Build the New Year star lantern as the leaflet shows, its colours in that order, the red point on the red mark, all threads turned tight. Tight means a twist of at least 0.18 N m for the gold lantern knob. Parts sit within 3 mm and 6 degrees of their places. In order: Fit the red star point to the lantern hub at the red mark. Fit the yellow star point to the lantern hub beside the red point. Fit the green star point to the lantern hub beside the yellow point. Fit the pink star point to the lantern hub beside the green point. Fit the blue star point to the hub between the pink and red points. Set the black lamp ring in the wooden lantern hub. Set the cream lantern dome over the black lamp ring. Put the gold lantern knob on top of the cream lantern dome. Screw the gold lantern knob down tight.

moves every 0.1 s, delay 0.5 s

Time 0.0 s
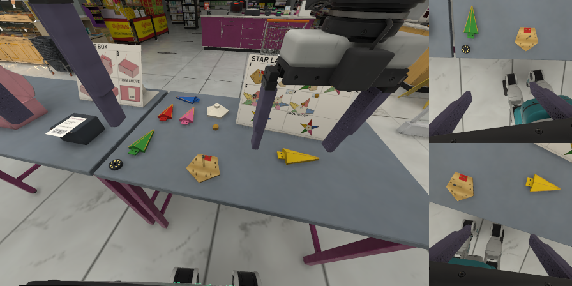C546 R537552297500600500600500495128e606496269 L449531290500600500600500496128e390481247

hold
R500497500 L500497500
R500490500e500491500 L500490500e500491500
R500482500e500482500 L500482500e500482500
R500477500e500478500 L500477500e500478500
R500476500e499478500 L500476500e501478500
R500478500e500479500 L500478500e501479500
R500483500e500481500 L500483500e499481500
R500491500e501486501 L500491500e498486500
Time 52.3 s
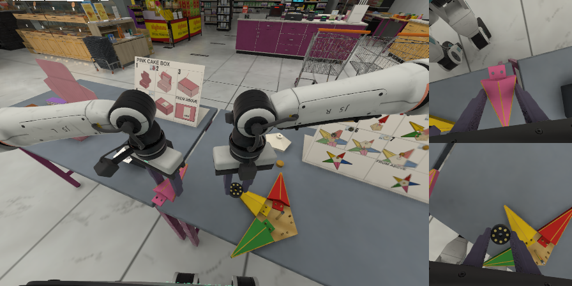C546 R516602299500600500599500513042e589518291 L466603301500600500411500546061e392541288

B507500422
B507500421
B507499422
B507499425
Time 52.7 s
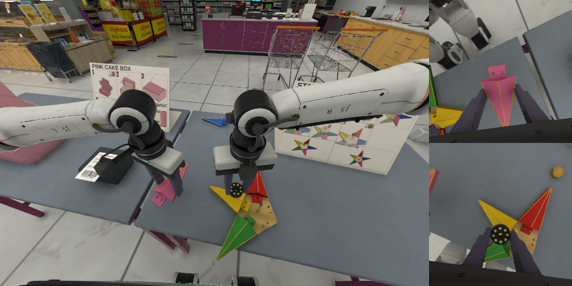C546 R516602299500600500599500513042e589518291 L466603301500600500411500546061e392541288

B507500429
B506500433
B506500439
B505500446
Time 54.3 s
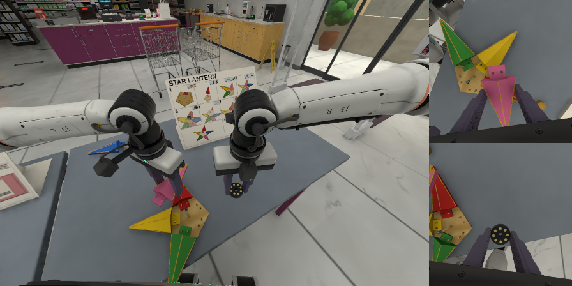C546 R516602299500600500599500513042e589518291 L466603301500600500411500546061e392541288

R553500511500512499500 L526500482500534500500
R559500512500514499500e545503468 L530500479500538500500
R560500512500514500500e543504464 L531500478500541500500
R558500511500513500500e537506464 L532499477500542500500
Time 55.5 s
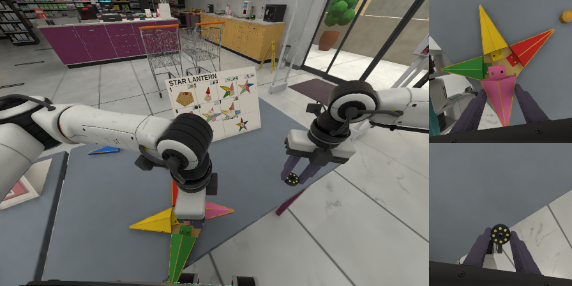C546 R563602309499600500597501476042e623523265 L492603283499600500510500600061e420542302

L500504500
hold
hold
hold
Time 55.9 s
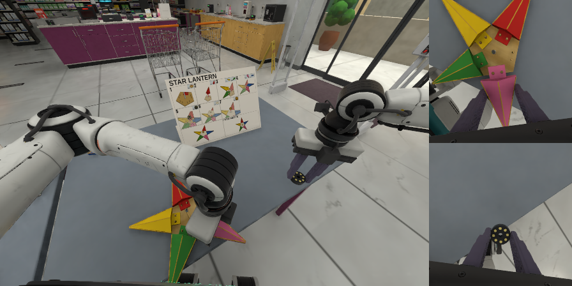C546 R567602309500600500596500473042e625524263 L499615278500600500543500590061e429548303

hold
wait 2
L500501500
L500503500500501500500
L500505499
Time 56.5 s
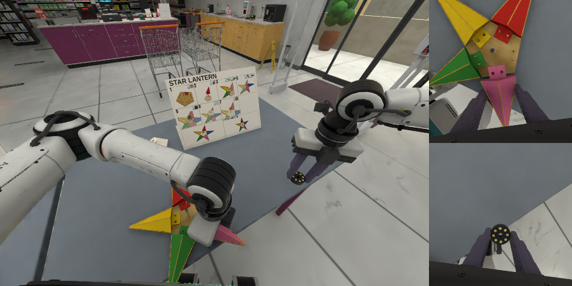C546 R566602309500600500596500473042e625524263 L499618278500600500543500590061e428550303

L500505499
L500505500
L500505500
L500505500
L500505500
L500505500
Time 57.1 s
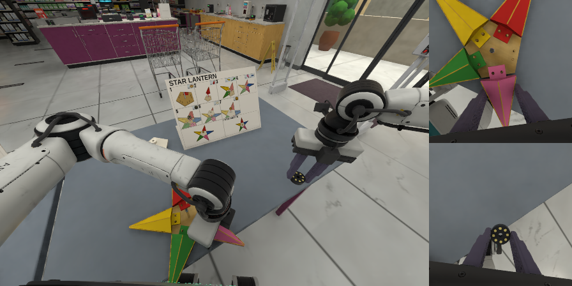C546 R566602309500600500596500473042e625524263 L499620277500600500544500590061e428551303

L500505500
L500504500
hold
hold
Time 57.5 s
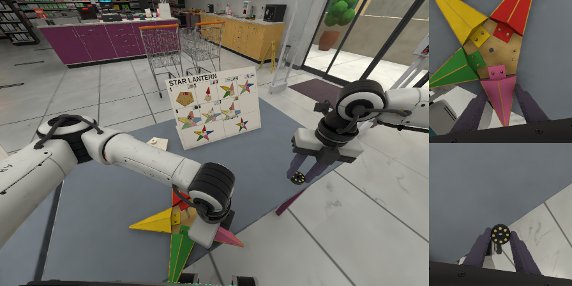C546 R566602309500600500596500473042e625524263 L499622277500600500544500590061e428552302

L500500500500500500512
hold
hold
hold
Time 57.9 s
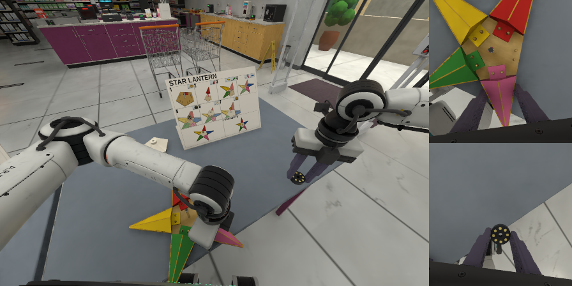C546 R566602309500600500596500473042e625524263 L499624277500600500544500590061e428553302

L500498500
L500487500
L499473501
L494459504500499501500
L486453509500497501503
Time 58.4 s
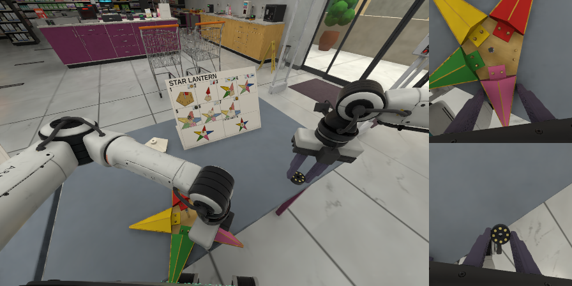C546 R566602309500600500596500473042e625524263 L499624277500600500544500590073e428553302

L471466520500494500500
L457485530499491500504
L450496535499490500500
L450500536500490501500
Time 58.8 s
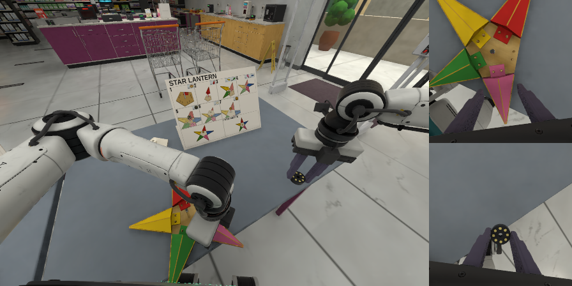C546 R566602309500600500596500473042e625524263 L499615278500600500544500590073e428550303

R500500499 L450502535500489501500e451496472
L450502535500489501503e457496471
L449501536501490501500e463496471
L449501536501490501500
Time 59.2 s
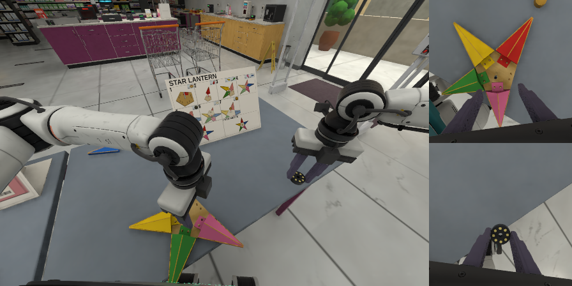C546 R566602309500600500596500473042e625524263 L485603288501600500534500594077e413542300

L450501536500489501500
L451501536500489500503
L450502535501489500500
R500500500 L450502535501489501500
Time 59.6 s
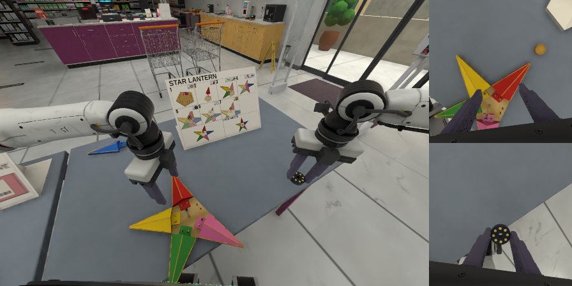C546 R566602309500600500596500473042e625524263 L462604304500600499519501598080e391541288

L450501536501490501500
L450501536501490501503
L450501536501489501500
L451501536500489501500e505496507
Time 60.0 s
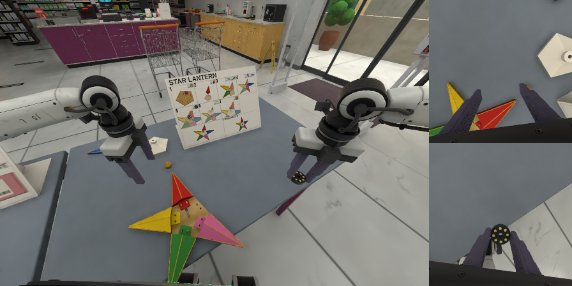C546 R566601309500600500596500473042e625523263 L440603320501600499502501600083e380540276

L451501536500490501500
L451501536501490501503
L453502535502490501500
L456501534502490501500
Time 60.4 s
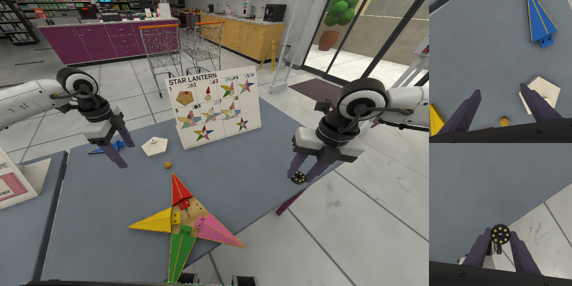C546 R566601309500600500596500473042e625523263 L417604335500600500486501599086e377540272

L466500527501492501500
L478500518501495501500
L490500510
hold
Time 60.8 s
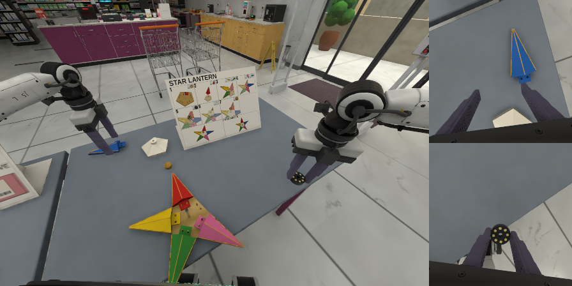C546 R566602309500600500596500473042e625524263 L395605351501600499470501595089e380540277

hold
hold
L500512500
L500524500
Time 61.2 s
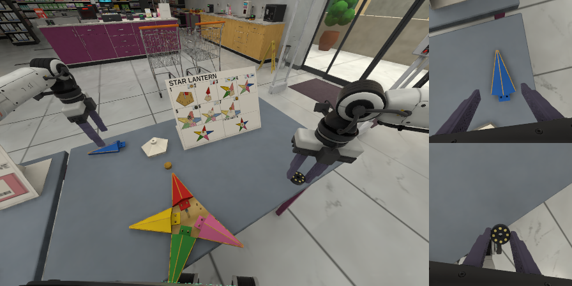C546 R566602309500600500596500473042e625524263 L381606360501600499460501592089e389539285

L501531500
L501532500
L500527500
L500520500
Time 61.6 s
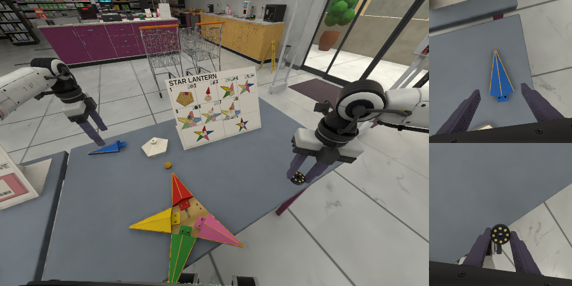C546 R566602309500600500596500473042e625524263 L381606361500600500461500592089e389539286

L501511500
hold
hold
L499500500500500500468
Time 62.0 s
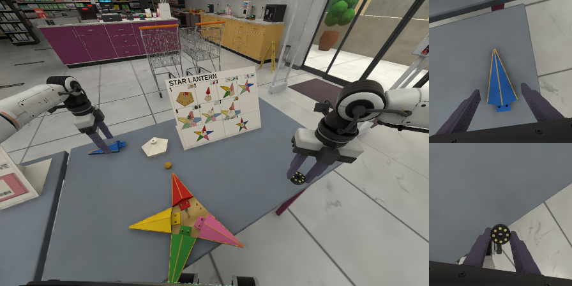C546 R566602309500600500596500473042e625524263 L381620361500600500461500592089e390545286

hold
hold
hold
hold
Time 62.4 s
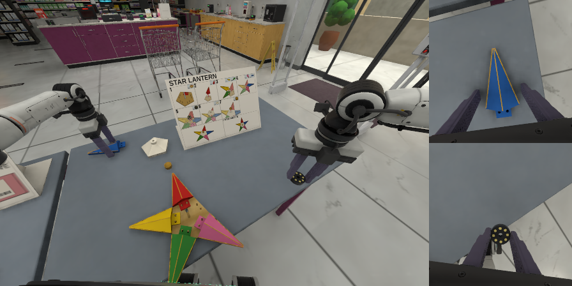C546 R566602309500600500596500473042e625524263 L382624361500600500461500592089e391547287

hold
L500498500
L501490500
L500481500
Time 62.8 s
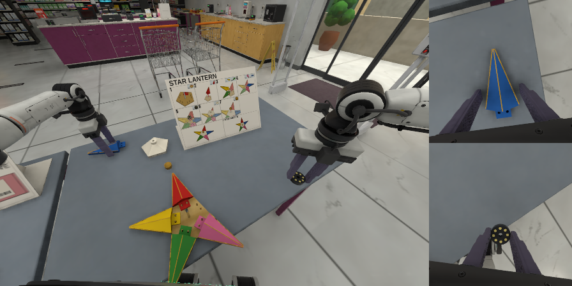C546 R566602309500600500596500473042e625524263 L381624361500600500461500592071e391547287

L500471500
L500465500
L500470500
L500480500
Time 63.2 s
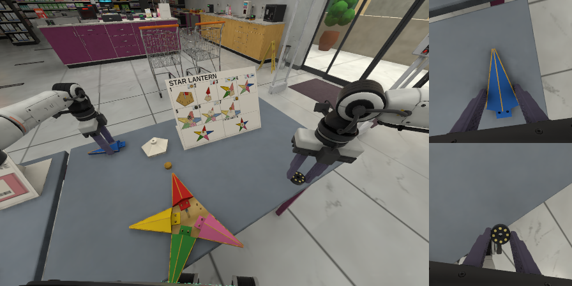C546 R566602309500600500596500473042e625524263 L382623361500600500461500592062e391547287

L500490500
hold
hold
hold
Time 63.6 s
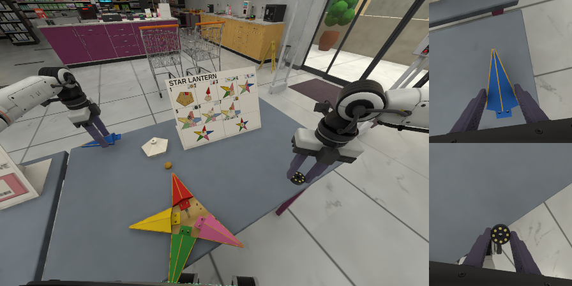C546 R566602309500600500596500473042e625524263 L382610361500600500461500592062e389542286

L508500496500506500500
L518500490500513500500
L529499484500520500500
L539499480499527500500
L547498476499532500500
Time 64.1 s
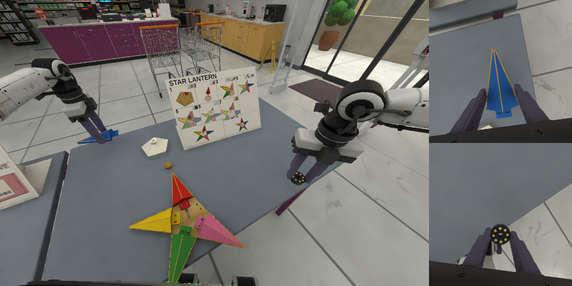C546 R566602309500600500596500473042e625524263 L382606361500600500461500592062e389540286

L552498473499536499500
L554498471499538499500
L554499471499538499500e498497498
L555499472498537499500
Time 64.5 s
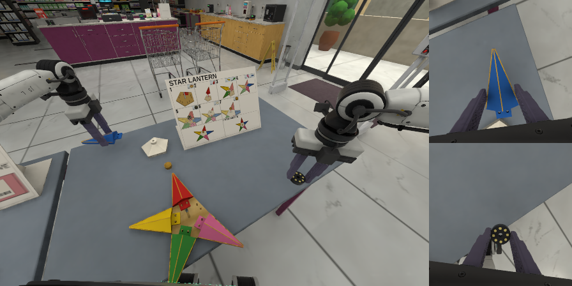C546 R566602309500600500596500473042e625524263 L389606357499600501478499598061e384540281

L555498472498537499500
L555498472499538500500
L554499472499538500500
L554499472499537499500
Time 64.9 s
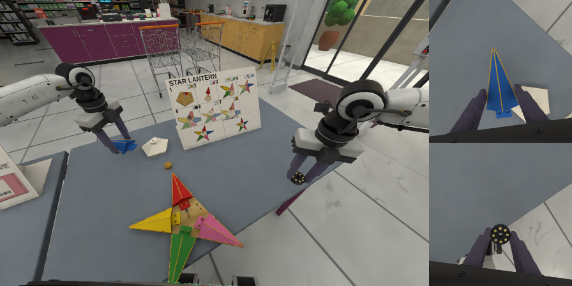C546 R566602309500600500596500473042e625524263 L411605346499600501531499595061e380541277

L554498473499537499500
L554498473500537499500
L554498472500537500500e530497523
L554499472499537500500
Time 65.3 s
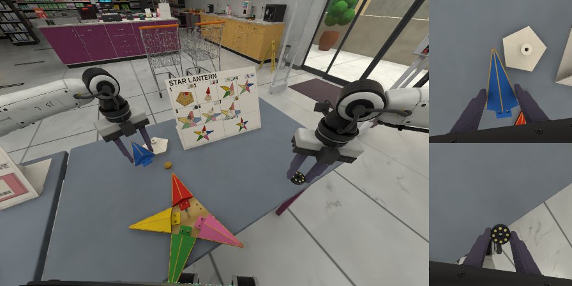C546 R566602309500600500596500473042e625524263 L435605333499600500578500562062e383540280

L554499473499537499500
L553500473499537499500
L549503474500534499500
L537518481500525499500
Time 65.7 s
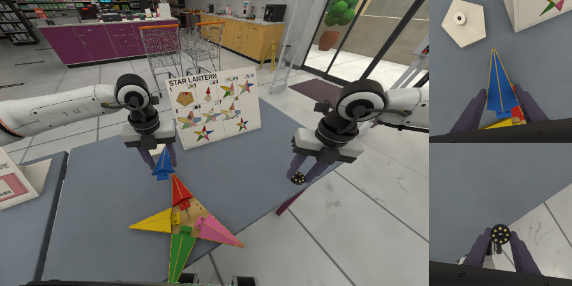C546 R566602309500600500596500473042e625524263 L459604321500600500600500509062e392541288

L523533488500516500500
L511534495500508499500
L503526498500502499500
L499514500
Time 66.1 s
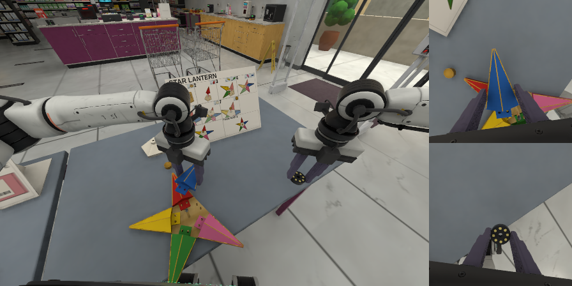C546 R566601309500600500596500473042e625524263 L483603308499600500588501453062e409540299

hold
L500501500
hold
hold
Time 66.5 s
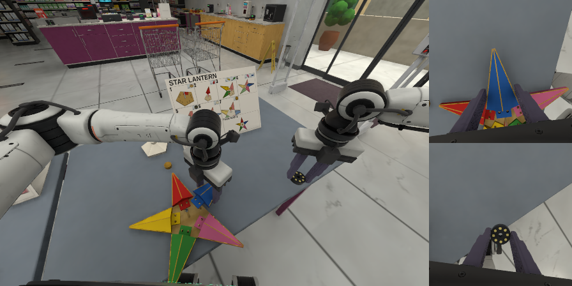C546 R566601309500600500596500473042e625524263 L495615302499600500572500430062e420546302

L500501500
L500504500
L500505500500501500500
L500505500
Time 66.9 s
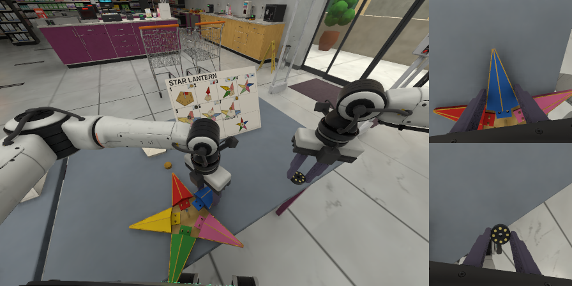C546 R566601309500600500596500473042e625524263 L495618302500600500572500431062e420548301

L500505500
L500505500
L500504500
L500504500
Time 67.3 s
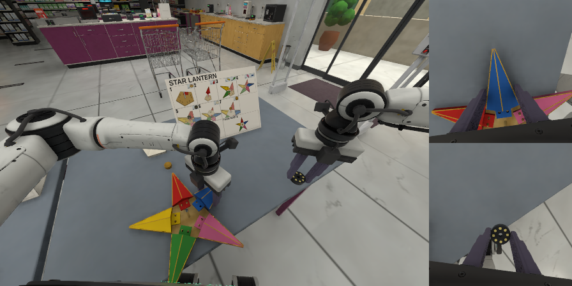C546 R566601309500600500596500473042e625524263 L495619302500600500572500431062e420548301

L500505500
L500505500
hold
hold
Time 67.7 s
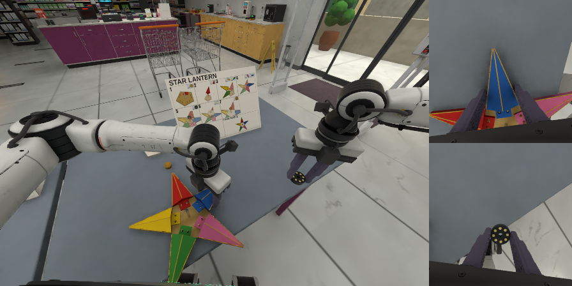C546 R566601309500600500596500473042e625524263 L495622302500600500571500430062e420550301

L500501500500500500512
hold
hold
hold
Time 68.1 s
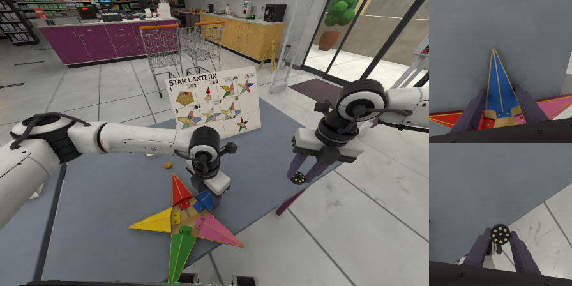C546 R566601309500600500596500473042e625524263 L495624302500600500571500430062e420551301

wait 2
L500498500
L500487500
L499473501
L496459504500498500500
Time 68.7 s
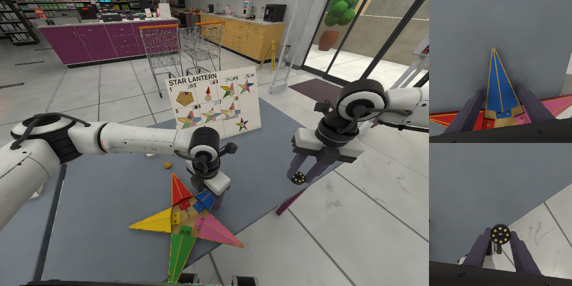C546 R566601309500600500596500473042e625524263 L495624302500600500572500430074e420551301

L489452510500494500497
L476465523500487500500
L463484535500481501500
L457495542499477500500
L456499543500477500500
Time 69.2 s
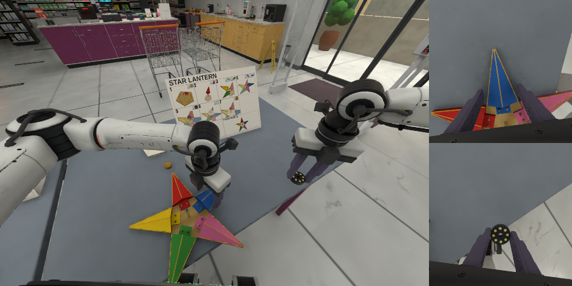C546 R566601309500600500596500473042e625524263 L495618302500600500571500430074e420548301

L455500542501477501494
L455500542501477501491
L456500543500477500500
L456501542500477500497
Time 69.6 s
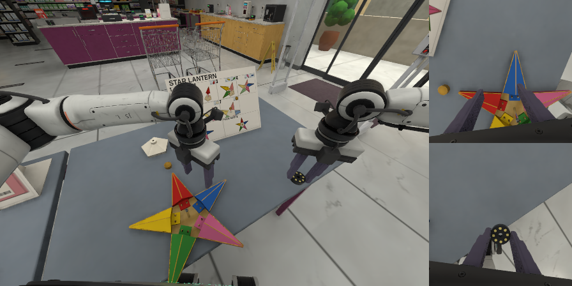C546 R566601309500600500596500473042e625524263 L485603312500600500583500445074e411540299

L456501542501477501500
L457500542501477501497
L459500540501479501500
L463500536501481501500
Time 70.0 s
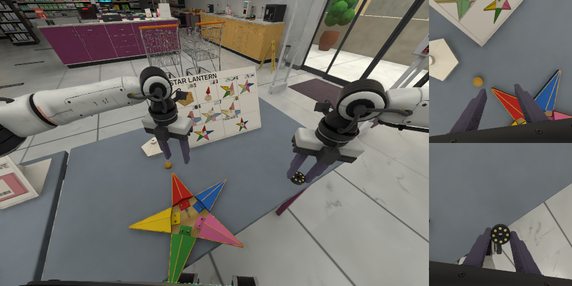C546 R566601309500600500596500473042e625524263 L465602331500600500597500478062e400540294

L472500528501485501500
L482499519501490501500
L492499509
L499500503
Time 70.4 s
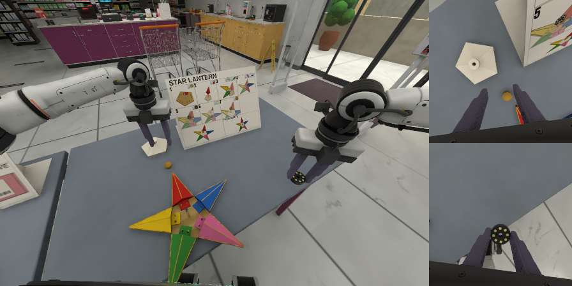C546 R566601309500600500596500473042e625524263 L445603350500600499599500513056e398540292

L501500501501500500500
hold
L500502500
L500509499
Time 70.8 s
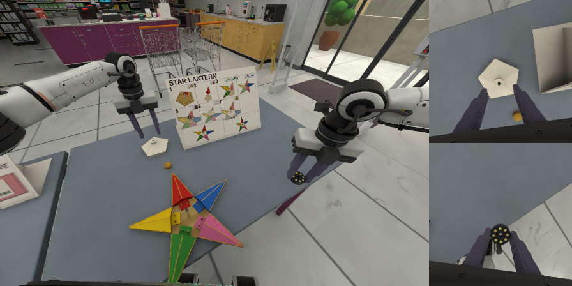C546 R566601309500600500596500473042e625524263 L432603362500600499593500536056e401539294

L500516499
L501520499
L500521499
L500519500
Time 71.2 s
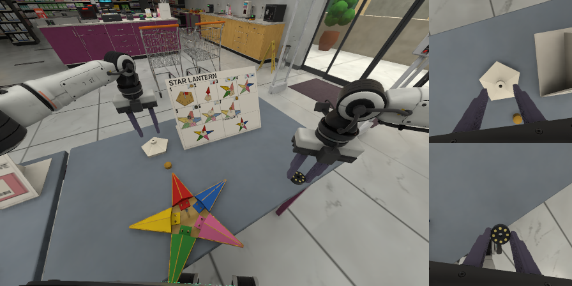C546 R566601309500600500596500473042e625524263 L432603363500600500593500537056e401539294

L500515500
L501508501
L500502500
hold
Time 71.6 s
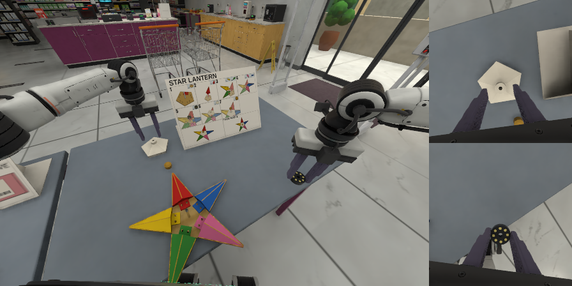C546 R566601309500600500596500473042e625524263 L432609362500600500593500537056e401542294

L500500500500500500460
L500500500500500500460
L500500500500500500460
hold
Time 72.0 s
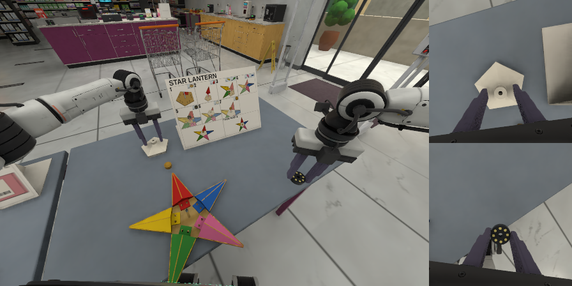C546 R566601309500600500596500473042e625524263 L432615362500600500593500537056e401544294

hold
L500500500500500500476
hold
hold
L500498500
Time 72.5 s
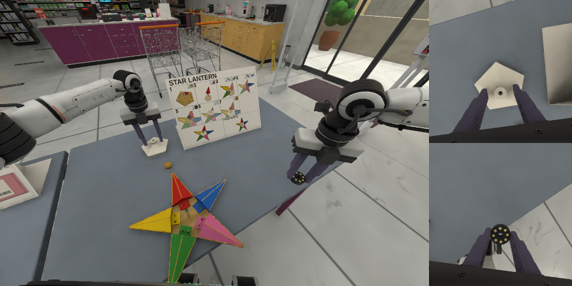C546 R566601309500600500596500473042e625524263 L432615362500600500593500537056e401545294

L500488500
L500476500
L501465500
L500459500
L500464500
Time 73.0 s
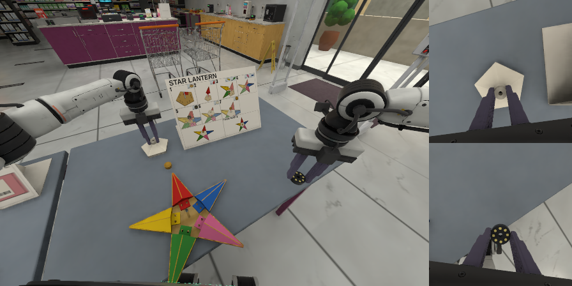C546 R566601309500600500596500473042e625524263 L432615362500600500593500537024e401545294

L500475500e502486501
L500488500e501491500
hold
hold
